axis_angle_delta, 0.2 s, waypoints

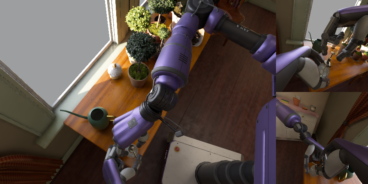R 620 74 162, -12 15 -98, 75 67 1, 25, tips 26 46 218, 36 117 219, 3 76 130, -17 71 116, -37 68 104. L 622 78 40, -28 -77 -57, -94 34 0, 72, tips 26 -32 218, 42 -131 219, 11 -131 219, -17 -70 116, -37 -68 104. Camera 599 203 1062, 8 -42 -90, -95 -30 5

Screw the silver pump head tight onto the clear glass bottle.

right position: 0.0 0.0 -2.5; gripper: 2.6; thumb: 0.0 -0.1 0.0; index: -0.1 0.0 0.1; middle: -0.1 0.0 0.0; ring: 0.0 0.0 -0.1; little: 0.1 0.1 0.0
left position: 0.0 0.0 0.0; rotation: -0.78 0.02 0.62 0.4; gripper: 5.0; thumb: 0.1 -2.3 -0.3; index: -0.1 1.5 -0.1; middle: 0.0 1.4 -0.2; ring: 0.0 -0.1 -0.5; little: 0.1 -0.1 -0.4
